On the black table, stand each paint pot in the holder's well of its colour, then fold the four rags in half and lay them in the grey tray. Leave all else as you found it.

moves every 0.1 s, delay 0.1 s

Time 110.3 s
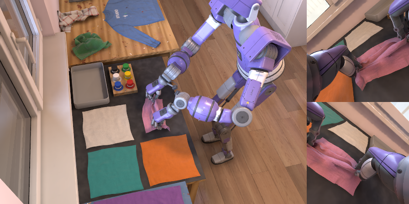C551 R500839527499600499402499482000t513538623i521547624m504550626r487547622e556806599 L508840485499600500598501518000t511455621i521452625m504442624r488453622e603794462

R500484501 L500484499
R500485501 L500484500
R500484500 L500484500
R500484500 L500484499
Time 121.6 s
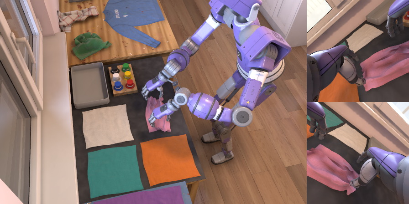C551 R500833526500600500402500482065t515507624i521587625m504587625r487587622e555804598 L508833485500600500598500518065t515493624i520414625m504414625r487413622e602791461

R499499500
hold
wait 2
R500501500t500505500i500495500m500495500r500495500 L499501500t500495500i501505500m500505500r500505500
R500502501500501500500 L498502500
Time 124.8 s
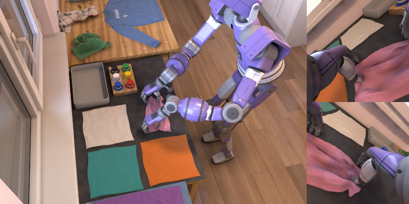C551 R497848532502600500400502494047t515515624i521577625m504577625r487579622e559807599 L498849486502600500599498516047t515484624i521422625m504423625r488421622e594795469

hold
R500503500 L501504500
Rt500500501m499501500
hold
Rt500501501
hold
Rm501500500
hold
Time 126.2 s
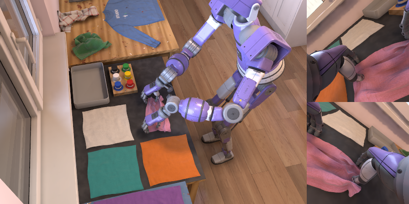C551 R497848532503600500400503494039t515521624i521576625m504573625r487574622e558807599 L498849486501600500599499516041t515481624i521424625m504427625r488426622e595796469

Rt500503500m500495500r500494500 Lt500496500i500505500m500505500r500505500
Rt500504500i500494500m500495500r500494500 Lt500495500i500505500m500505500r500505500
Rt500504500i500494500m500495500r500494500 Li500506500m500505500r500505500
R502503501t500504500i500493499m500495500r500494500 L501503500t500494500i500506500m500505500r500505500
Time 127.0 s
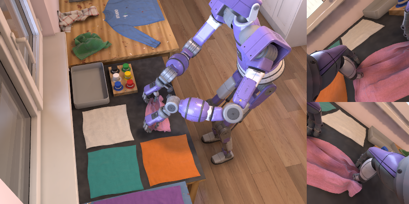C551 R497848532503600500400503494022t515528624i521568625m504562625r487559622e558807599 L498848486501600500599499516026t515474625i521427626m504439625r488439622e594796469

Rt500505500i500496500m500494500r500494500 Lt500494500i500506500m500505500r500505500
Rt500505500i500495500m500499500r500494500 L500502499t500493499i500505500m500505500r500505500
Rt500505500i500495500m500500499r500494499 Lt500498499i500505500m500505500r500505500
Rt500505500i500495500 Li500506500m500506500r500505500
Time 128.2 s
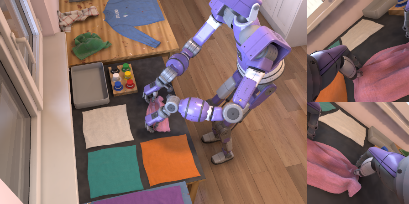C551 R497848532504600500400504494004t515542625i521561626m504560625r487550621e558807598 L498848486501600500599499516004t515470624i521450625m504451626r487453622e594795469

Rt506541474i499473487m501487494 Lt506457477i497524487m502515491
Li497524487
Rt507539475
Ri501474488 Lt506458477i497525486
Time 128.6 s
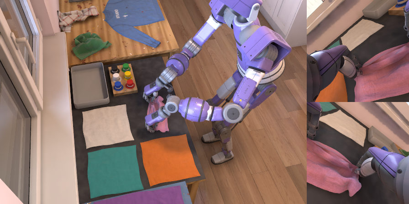C551 R497848532504600500400504494000t515544624i519559625m505559625r487554622e558807598 L498848486501600500599499516000t515467624i521451625m503452626r487453622e594796469

Lt506457477i497526486
hold
Rr500499500
Li497526485
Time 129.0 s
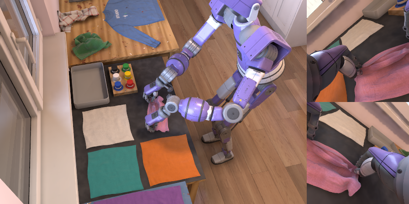C551 R497848532504600501400504494000t516544624i521559626m505559625r487553622e558807598 L498848486501600500599499516000t515466624i521451625m503452626r487453622e594796469

hold
R500502500 L501501498
R500500500 L501498498t506457476
R500495500 L501493499
R500489500 L500488500
R500483500500499500500 L500482500
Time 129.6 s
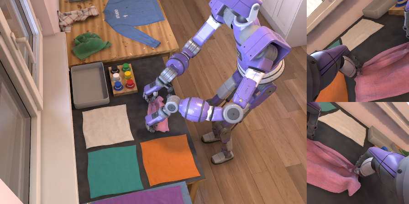C551 R497847532504600501400504494000t516545624i521559626m505559625r487553622e558807598 L499847486502600500599498516000t515466624i521451625m503451626r487453622e595795469

R500479500 L501479499500501499500
R499477500 L501476499
R499476500 L502476500501500499500
R499477500500499501500 L502477500
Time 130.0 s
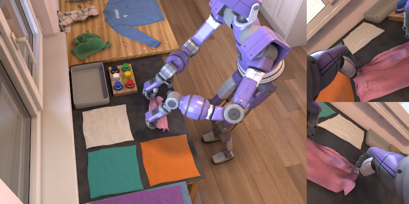C551 R497838532504600501400504493000t516545624i521559626m505559625r487553622e556805598 L499838486502600500599498515000t515466624i521451625m503451626r487453622e594792466

R499476500 L502476500
R499477500500498500500 L503476501
R499476499499497500500 L503476501
R499476500e490492501 L504477500500499500500
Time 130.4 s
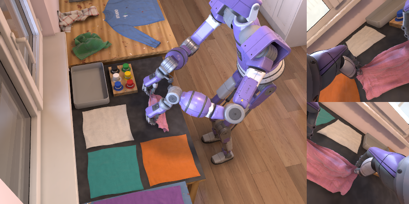C551 R497829532503600501400503491000t516545624i521559626m505559625r487553622e554804598 L500829486502600501599497515000t515466624i521451625m503451627r487453622e594790464

R499476500500498501500e485488504 L504477500
R498476500500497501500e482485506 L504476500
R498476500500497500500e481483507 L503476501500499501500
R498477500500497500500e481483506 L504477501
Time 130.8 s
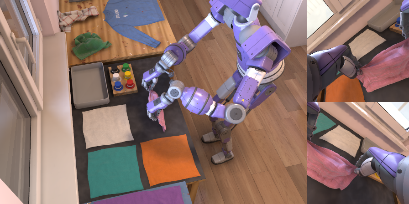C551 R496819532502600500401502488000t516545624i521559626m505559625r487553622e549799599 L502819486502600501599498516000t515466624i521451625m503451626r487453622e593787462

R498477500500497500500e482482507 L504476500
R499477500500497500500e483481507 L504477500
R499477500500498500500e483480506 L503477500500499500500
R499481500500498500500e486483505 L503481501
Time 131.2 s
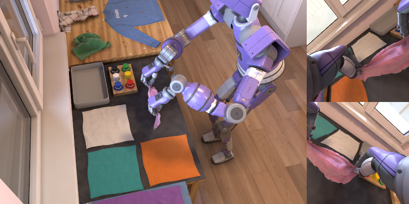C551 R496808532501600500401501483000t516545624i521559626m505559625r487553622e540790602 L503809486501600501598499517000t515466624i521451625m503451626r487453622e592784460

R499485501500498500500e490487504 L503485500
R499488500 L502489500
R499494500500499500500 L501493500
R499498500
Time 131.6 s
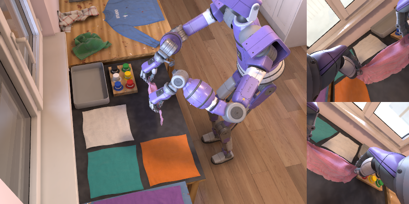C551 R495803532501600500402501481000t517545624i521559626m505559625r487553622e537786603 L504803486501600501598499518000t515466624i521451625m503451626r487453622e591782459

hold
hold
R500500500
L500500500499499501500
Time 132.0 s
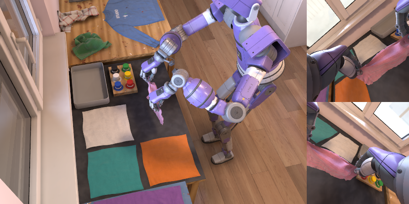C551 R495802532501600500402501481000t517545624i521559626m505559625r487553622e537786603 L504802486501600501598499518000t515466624i521451625m503451626r487453622e591782459

hold
L500501500500500500500
hold
L500500500
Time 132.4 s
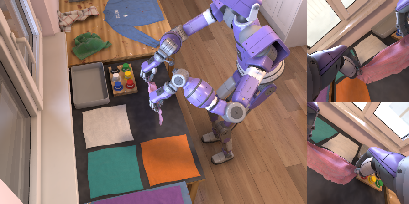C551 R495802532501600500402501481000t517545624i521559626m505559625r487553622e537786603 L504802486500600500598500519000t515466624i521451625m503451626r487453622e591782459

hold
hold
hold
hold
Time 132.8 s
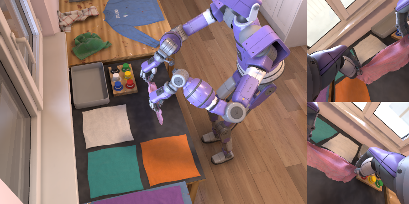C551 R495802532501600500402501481000t517545624i521559626m505559625r487553622e537786603 L504802486501600500598499519000t515466624i521451625m503451626r487453622e591782459

hold
hold
hold
hold
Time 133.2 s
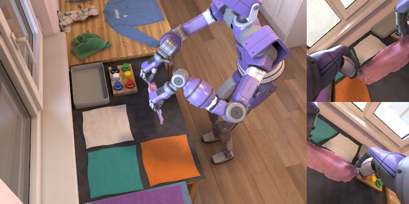C551 R495802532501600500402501481000t517545624i521559626m505559625r487553622e537786603 L504802486501600500598499519000t515466624i521451625m503451626r487453622e591782459

hold
hold
hold
hold
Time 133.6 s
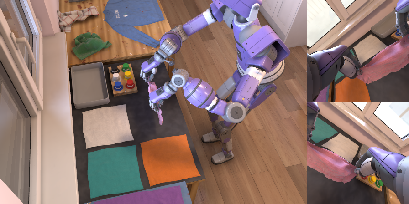C551 R495802532501600500402501481000t517545624i521559626m505559625r487553622e537786603 L504802486501600500598499519000t515466624i521451625m503451626r487453622e591782459

hold
hold
hold
hold
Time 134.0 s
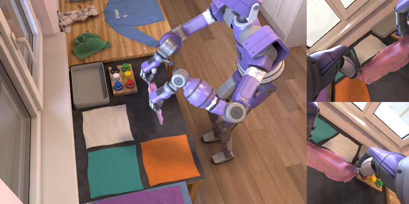C551 R495802532501600500402501481000t517545624i521559626m505559625r487553622e537786603 L504802486501600500598499519000t515466624i521451625m503451626r487453622e591782459

hold
hold
hold
hold
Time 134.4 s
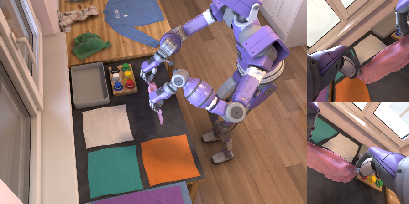C551 R495802532501600500402501481000t517545624i521559626m505559625r487553622e537786603 L504802486501600500598499519000t515466624i521451625m503451626r487453622e591782459

hold
hold
hold
hold
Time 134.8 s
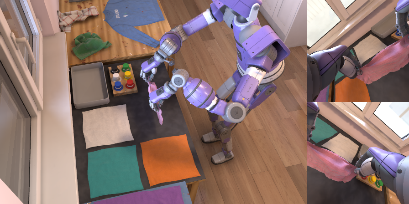C551 R495802532501600500402501481000t517545624i521559626m505559625r487553622e537786603 L504802486501600500598499519000t515466624i521451625m503451626r487453622e591782459

R502501501500500501500 L502501500
R504502501 L504501501500500501500
R508504502500500502500 L508501502500500502500
R511505503499500502500 L512502503499500503500
R516508504499499503500 L516504503499500503500
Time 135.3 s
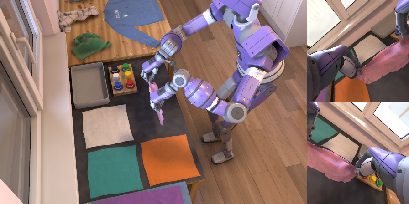C551 R497803532499600500402499481000t517545624i521559626m505559625r487553622e537787604 L506803487499600500598501519000t515466624i521451625m503451626r487453622e593783459

R518510505499499504500 L518504504499499504500
R520511505499500505500 L520505504499499504500e522502491
R521511505499500505500 L522505505499500504500
R522511505500500504500 L522505505499500504500
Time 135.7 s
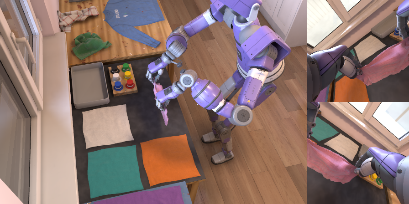C551 R503807534494600498402493480000t517545624i521559626m505559625r487553622e541792608 L513804488494600499598506519000t515466624i521451625m503451626r487453622e600784456

R522512505500499504500 L522505505499500505500
R520510505499500504500 L521505505499500505500
R520511505499500504500e508509511 L521505505500500504500
R520512505499500504500e508508511 L521506504500499504500
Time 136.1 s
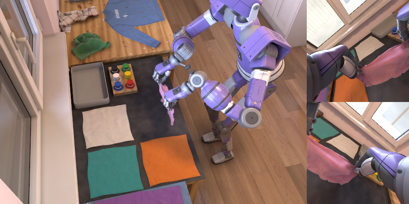C551 R512811536487599497403487480000t517545624i521559626m505559625r487553622e545797612 L521806490487599497597513519000t515466624i521451625m503451627r487453622e610785453

R518514505500499504500 L520508504499499504500
R512517503 L513511503
R504520501 L504515501
R494521500500500498500 L494516498501500498500
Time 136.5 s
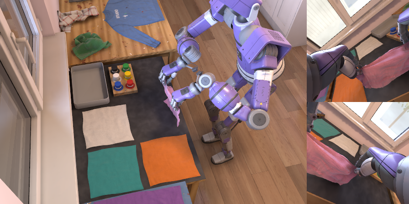C551 R519817537482598496404482479000t517545624i521559626m505559625r487553622e549800616 L529809492482598496596519520000t515466624i521451625m503451627r487453622e618786452

R488520498500500497500 L489517497501500496500
R485517497501500496500 L485516496501500496500
R484514497501500496500 L483515496501500496500
R483513497501500496500 L481514495501500496500
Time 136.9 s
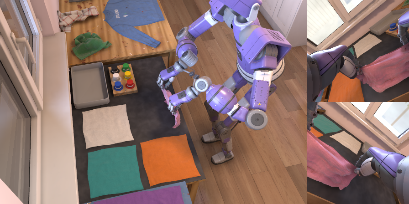C551 R515825536487599497403486479000t516545624i521559626m505559625r487553622e550801616 L524817491487599498597514520000t515466624i521451625m503451627r487453622e615789455

R482513496501500496500 L481514495501500496500
R481513496501500496500e494495495 L481515495500500497500
R480513496501500496500e494495495 L481515496500500497500
R481512496e495496494 L481514496
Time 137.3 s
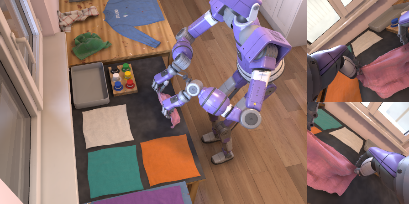C551 R509830535492600498403491479000t516545624i522559626m505559625r487553622e549800615 L518822489491600499598509520000t515466624i521451625m503451626r487453622e610791457

R483511496500500498500e496498494 L482514495500500498500
R485509496e497498494 L482514495
R486509496500500498500e497497494 L482514496501500499500
R486508496 L481513496501500499500
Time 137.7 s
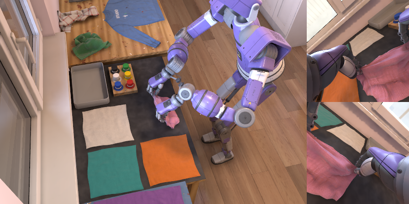C551 R501835533495600499402495479000t516545624i521559626m505559625r487553622e547799612 L510829487495600499598505520000t515466624i521451625m503451626r487453622e603793461

R486509496500500499500 L481514496
R486509497500500499500 L482515496500500498500
R486508497500500498500 L482514496
R487508496 L482514496500500499500
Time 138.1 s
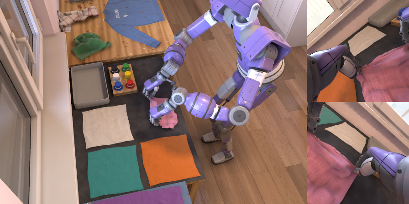C551 R496839532497600499402497479000t516545624i521559626m505559625r487553622e546798610 L503834486497600500598503520000t515466624i521451625m503451626r487453622e599793464

R487509496500500499500 L481514496500500499500
R487509496501500499500 L482514496
R487508497 L483513496500500499500
R489507497500500499500 L485512497
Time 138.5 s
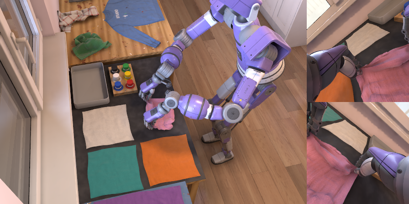C551 R490843531499600500402500479000t516545624i521559626m505559625r487553622e545796605 L495841484499600500598501520000t515466624i521451625m503451626r487453622e591793469

R491505498 L488509498500500499500
R494503499500500499500 L492506498
R497502499 L495504499
hold
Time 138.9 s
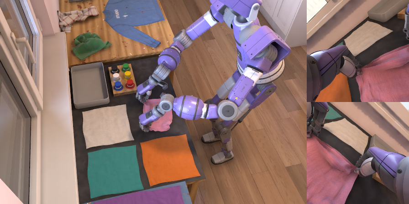C551 R487845530501600500402501479000t516545624i521559626m505559625r487553622e544796603 L490844483500600500598500520000t515466624i521451625m503451626r487453622e587793472

hold
R500500500
hold
Rt505538476i498475488r500501500 Lt506458478i497526486r500499500
Rt503524486i499484493m499495497r500506501 Lt504469487i498514493m502505495r499492501
Rt500495498i499504499m499508500r500516501 Lt501496498i500491500m500486499r499479502
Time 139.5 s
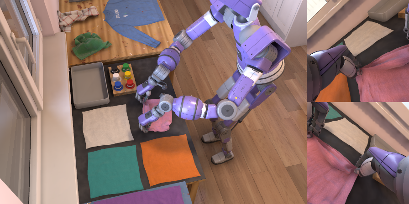C551 R487845530501600500402501479000t516545624i521559626m505559625r487554622e544796603 L490844483500600500598500520000t515466624i521451625m503451627r487453622e587793472

Rt498473501i499517500m499517501r500520500 Lt499517500i499474500m500476499r500469501
Rt499470501i499520500m500518501r501514499 Lt498522501i498474500m501480499r500478499
Rr500511499 Lt499520501i498479499m501483499r501489498
Rt500491500i500505500m500504500 Lt500508500i499492500m501492500
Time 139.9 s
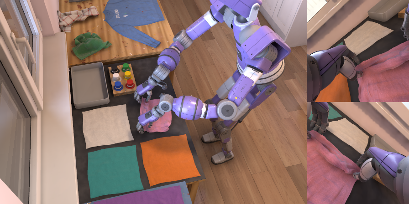C551 R487845530501600500402501479034t515524624i521573625m504574625r487572622e544796603 L490844483500600500598500520033t515477624i522430626m503430625r487425623e587793472

Lt500501500i499498500
Rr500501500
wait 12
R500498500 L500498500
R499496500 L499496499
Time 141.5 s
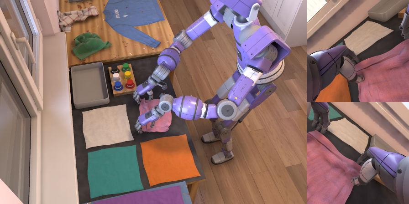C551 R487845530501600500402501479048t515515624i521578625m504578625r487578621e544796603 L490844483500600500598500520048t515484624i521422625m504422625r487422622e587793472

R498492499 L498492499
R498489499 L498488499
R498484499 L498484499
R498481500 L499482499e497492494
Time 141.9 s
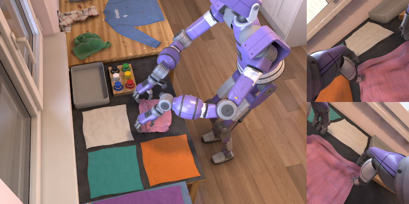C551 R486841529501600500402501479048t515515624i521578625m504578625r487578621e543794603 L489841483500600500598500520048t515484624i521422625m504422625r487422622e587792471

R503480500 L503481501e500492492
R509483501 L509483502
R514487501e498500507 L515488504
R517492502e500502507 L519493504
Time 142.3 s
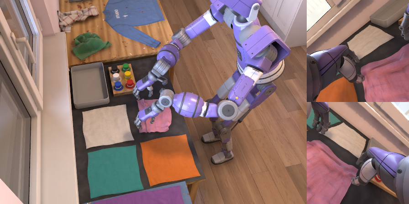C551 R488834530501600500402501479048t515515624i521578625m504578625r487578621e542793605 L491833483500600500598500520048t515484624i521422625m504422625r487422622e589790468

R518495502e502503507 L521496505
R517496502 L521496504
R516498502 L521498505
R515497502 L521497505501500499500
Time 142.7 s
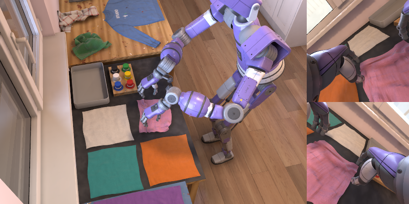C551 R495832530501600500402501479048t515515624i521578625m504578625r487578621e543795607 L500831485500600500598500520048t515484624i521422625m504422625r487422622e595791464

R515497502 L521497505
R516497502 L521497505
R516497502 L521498505
R516497502 L521497505
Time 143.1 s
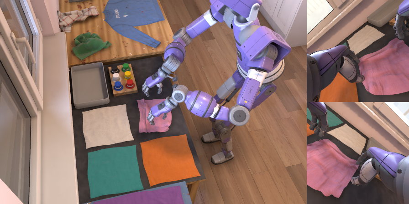C551 R502830531501600500402501479048t515515624i521578625m504578625r487578621e545797609 L508830487500600501598500520048t515484624i521422625m504422625r487422622e602792461

R516497502 L521497505
R515498502 L520497504
R512498502 L517498504
R510498502 L513498503
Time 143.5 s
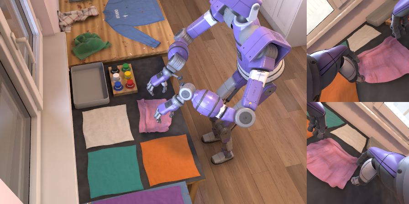C551 R508829532501600500402501479048t515515624i521578625m504578625r487578621e547798610 L517829489500600501598500520048t515484624i521422625m504422625r487422622e608792459

R507498501 L509498502
R504499500 L505499501
R502500500 L503501501
hold
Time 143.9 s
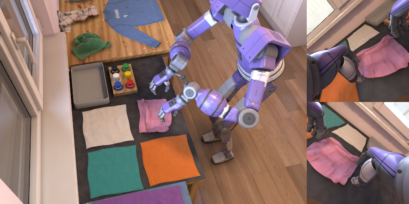C551 R511829533501600500402501479048t515515624i521578625m504578625r487578621e547799610 L520828490500600501598499520048t515484624i521422625m504422625r487422622e609791458

L500500500
hold
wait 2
R498500500 L498501500
R496501499 L495501499
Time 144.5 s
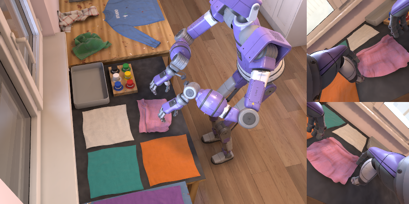C551 R511829532501600500402501479048t515515624i521578625m504578625r487578621e547799610 L520829490501600501598499520048t515484624i521422625m504422625r487422622e609792458

R492501499 L490502498
R488502498 L486502497
R483503498e494494499 L481503497500501500500
R480504497 L477503496
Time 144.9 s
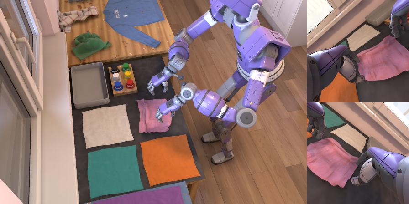C551 R507829532501600500402501479048t515515624i521578625m504578625r487578621e546798610 L516829489501600501598499520048t515484624i521422625m504422625r487422622e607792459

R478504498 L474504496499501500500
R478504497 L474504495e480497507
R478503497 L474504495500501500500
R478503497 L474504495
